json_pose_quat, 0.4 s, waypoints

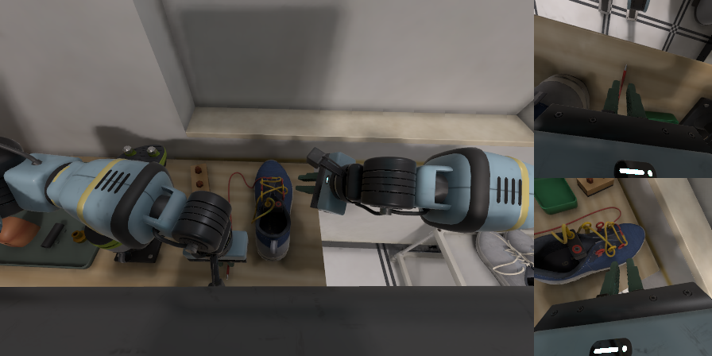R 452 -85 931, 51 46 -73, 86 -27 43, 14. L 302 92 843, 0 -1 -100, 3 100 -1, 14. Base. Head 0 54. Camera 164 0 1350, 59 0 -81, 0 -100 0
{"right": {"position": [0.452, -0.085, 0.931], "rotation": [0.009, -0.707, -0.605, -0.366], "gripper": 0.014}, "left": {"position": [0.302, 0.092, 0.843], "rotation": [0.001, -0.015, -1.000, 0.004], "gripper": 0.014}, "base": [0.000, 0.000, 0.000], "head": [-0.002, 0.942]}

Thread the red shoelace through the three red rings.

{"right": {"rotation": [0.009, -0.707, -0.605, -0.365]}, "left": {"position": [0.300, 0.092, 0.810], "rotation": [-0.002, -0.002, -1.000, 0.000]}}
